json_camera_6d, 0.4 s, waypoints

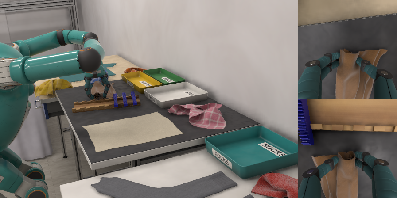R -237 -17 1719, 8 95 30, -98 13 -15, 38, tips 0 -31 146, 12 25 147, -12 24 147. L -272 -75 1915, 7 95 30, 98 -13 16, 39, tips 0 30 145, 12 -25 147, -12 -27 147. Base. Camera 498, -8 -95 -30
{"right": {"position": [-0.237, -0.017, 1.719], "rotation": [0.185, 0.280, -0.942, -0.980, 0.128, -0.154], "gripper": 0.038, "thumb": [0.000, -0.031, 0.146], "index": [0.012, 0.025, 0.147], "middle": [-0.012, 0.024, 0.147]}, "left": {"position": [-0.272, -0.075, 1.915], "rotation": [-0.186, -0.280, 0.942, 0.980, -0.126, 0.156], "gripper": 0.039, "thumb": [0.000, 0.030, 0.145], "index": [0.012, -0.025, 0.147], "middle": [-0.012, -0.027, 0.147]}, "base": [0.000, 0.000, 0.000]}

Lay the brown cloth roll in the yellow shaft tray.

{"right": {"position": [-0.237, -0.014, 1.720], "rotation": [0.185, 0.278, -0.943, -0.980, 0.119, -0.157], "gripper": 0.022, "thumb": [0.000, -0.024, 0.146], "index": [0.012, 0.015, 0.147], "middle": [-0.012, 0.015, 0.147]}, "left": {"position": [-0.273, -0.073, 1.916], "rotation": [-0.187, -0.280, 0.942, 0.980, -0.120, 0.159], "gripper": 0.026, "thumb": [0.000, 0.024, 0.145], "index": [0.012, -0.017, 0.147], "middle": [-0.012, -0.020, 0.147]}, "base": [0.000, 0.000, 0.000]}
